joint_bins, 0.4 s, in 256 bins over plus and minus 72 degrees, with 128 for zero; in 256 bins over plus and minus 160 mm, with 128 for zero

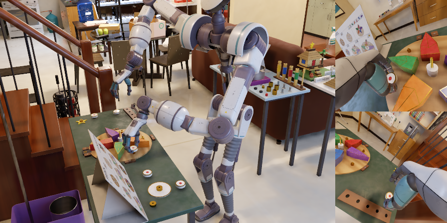R joints 30 112 -64 132 17 -29 95, 378 -541 963, 0 1 -100, 98 -21 0, 66, tips 21 15 154, 30 101 155, 6 101 154. L joints 54 16 -71 102 8 -98 84, 607 -96 849, 0 0 -100, -96 -27 0, 36, tips 22 -29 153, 30 -85 154, 5 -86 154. Torso joints 547. Camera 1435 1262 1819, -56 -70 -43, -77 64 -3

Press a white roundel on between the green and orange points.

128 128 127 128 127 128 128 142 128 128 128 128 128 128 128 128 128 128 128 129 130 128 126 128 45 128 128 128 128 128 128 128 128 128 128
